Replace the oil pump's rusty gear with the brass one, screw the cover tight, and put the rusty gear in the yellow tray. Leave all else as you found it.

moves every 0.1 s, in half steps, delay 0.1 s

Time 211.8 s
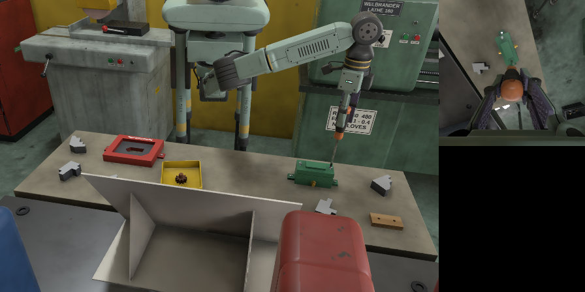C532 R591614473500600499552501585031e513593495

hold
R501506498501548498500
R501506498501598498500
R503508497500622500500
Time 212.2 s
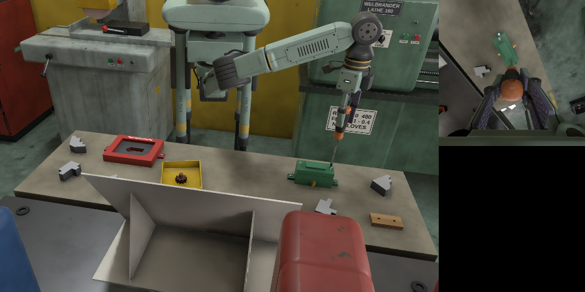C532 R590614472500600499570500572031e512592495

R503508497500622500500
R501508496500620500500
R499508496501620498500e493494504
R499508496501624498500e491494504
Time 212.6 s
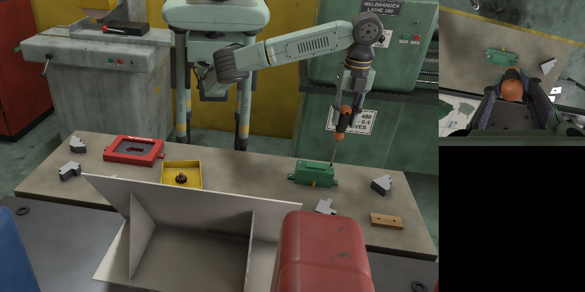C532 R591614472499600500600501493031e512588497

R499508498500624500500e495504497
R499508498500622500500e493502496
R499508498500624500500e491494504
R498508499500622500500e490492506
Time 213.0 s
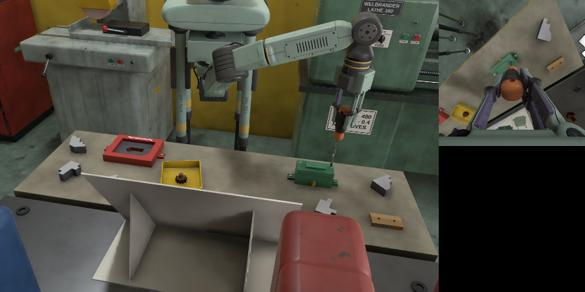C532 R590614472500600500558500418031e511588498

R498508499498620499500e491496502
R498508499500620500500e494502498
R498508499500622500500e497504497
R499508502499622502500e497502497
